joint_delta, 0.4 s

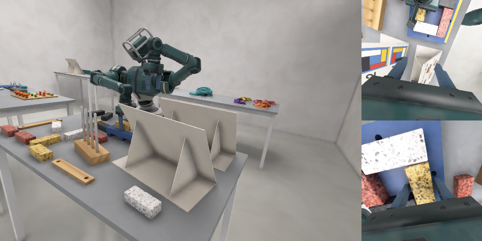R joints 92 -9 -98 63 -85 83 -5, 472 115 76, 1 1 -100, 97 -25 1, 63. L joints 127 46 -106 83 -66 104 -69, 480 283 316, 0 0 -100, -96 27 0, 70. Torso joints 335. Base. Camera 1346 664 432, -93 -23 -29, -27 96 8

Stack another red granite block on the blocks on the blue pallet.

R533508523509520531500500 L500499500498500500499500 B500500500
